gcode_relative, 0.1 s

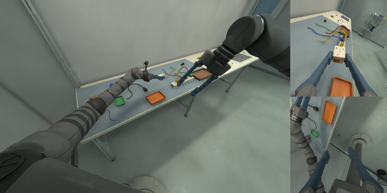R 499 -79 305, -6 44 -89, -14 -89 -43, 68. L 822 84 138, 65 -64 -40, -59 -76 27, 39. Camera 100 21 589, 70 19 -69, 26 -97 0

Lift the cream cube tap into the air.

T1 G91 G1 X22.3 Y1.7 Z-3.3 A3.5 B1.1 C-1.9 S63.7
T2 G91 G1 X-14.2 Y-7.9 Z10.9 A-2.6 B1.0 C-2.8 S27.5
